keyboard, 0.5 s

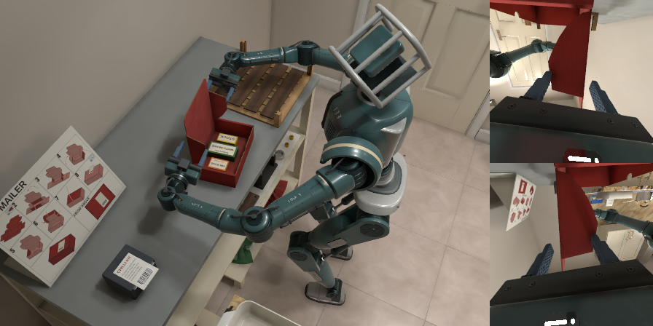R -109 1182 1226, -27 0 -96, 95 19 -26, 72. L -176 1185 978, 29 1 96, -94 -17 29, 73. Base. Camera 1365, 0 79 61, 100 0 0

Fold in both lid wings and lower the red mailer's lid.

R> a7 f4 s22 i5 e1 l12 x19 L> f3 w25 k12 l7 x10
